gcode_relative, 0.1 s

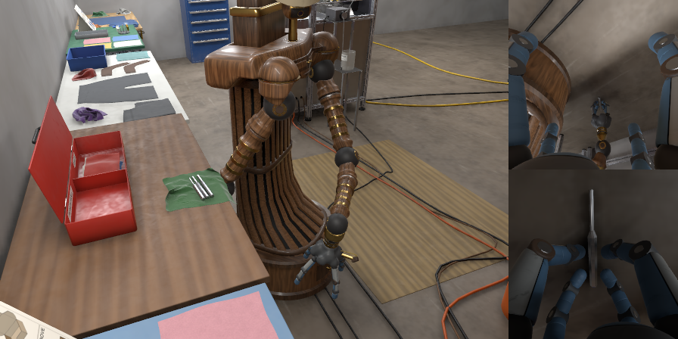R -140 -507 28, 0 0 -100, 51 86 0, 40, tips 0 -30 179, 29 0 179, 0 30 179, -30 0 179. L 333 -390 412, -17 -3 -98, 79 -61 -12, 195, tips 0 109 179, 110 0 179, 0 -110 179, -110 0 179. Base. Camera 654 -1505 1599, -42 75 -51, 88 47 -3

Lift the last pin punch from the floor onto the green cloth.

T1 G91 G1 X0.0 Y0.0 Z0.0 A0.0 B0.0 C0.0 S40.2
